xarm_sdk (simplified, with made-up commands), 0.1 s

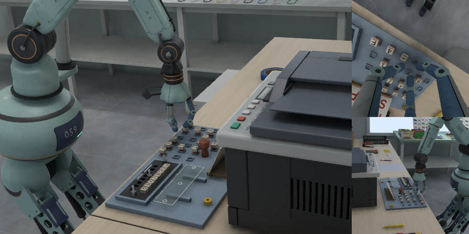R 396 116 74, -1 1 -100, 0 100 1, 27, tips 0 -22 147, 19 11 147, -19 10 146. Base. Camera 1126 -1231 811, -44 80 -42, 89 44 -9
arm.set_servo_cartesian([395.8, 115.7, 74.3, 179.3, -0.6, -179.8])
arm.set_gripper_position(161)
arm.move_thumb(0.0, -21.5, 146.8)
arm.move_index(18.6, 10.9, 146.5)
arm.move_middle(-18.6, 10.3, 146.4)
base.move(0.0, 0.0, 0.0)

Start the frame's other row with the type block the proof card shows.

arm.set_servo_cartesian([390.1, 156.1, 68.8, 179.1, -0.3, -179.7])
arm.set_gripper_position(158)
arm.move_index(18.3, 10.9, 146.4)
arm.move_middle(-18.5, 10.4, 146.4)
base.move(-0.1, 0.2, 0.0)
